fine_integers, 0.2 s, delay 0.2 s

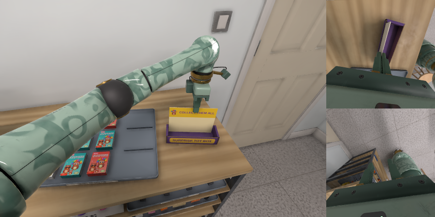R 462 -340 97, 1 0 -100, -89 -45 0, 39. L 601 80 130, -5 -2 -100, -94 -34 5, 0. Base. Head 22 41. Camera 154 31 507, 70 28 -66, 37 -93 0
46155,-34016,9697,-26714,16491,-79,3870,60075,7973,13012,25390,-17743,-397,30,0,0,0,3838,7163

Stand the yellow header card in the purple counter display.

46134,-33988,9716,-26714,16492,-78,3870,59998,8003,12990,25445,-17780,-342,1530,-1,11,-1,3836,7162
